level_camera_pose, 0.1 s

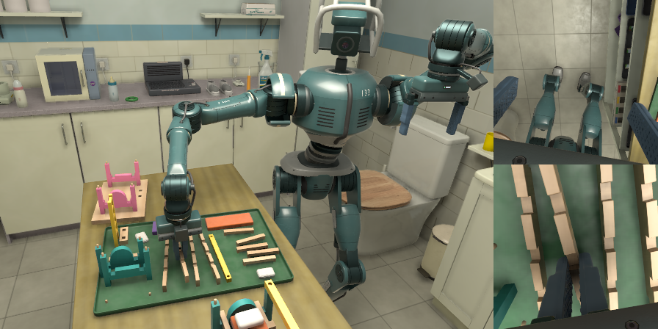R -155 650 737, 0 100 1, 95 0 33, 9. L 438 285 778, 0 100 0, -99 0 -11, 110. Base. Camera 691, 2 45 89, 100 -4 0
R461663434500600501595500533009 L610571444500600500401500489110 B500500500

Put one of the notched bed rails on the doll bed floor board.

R457656441500600501595500531000
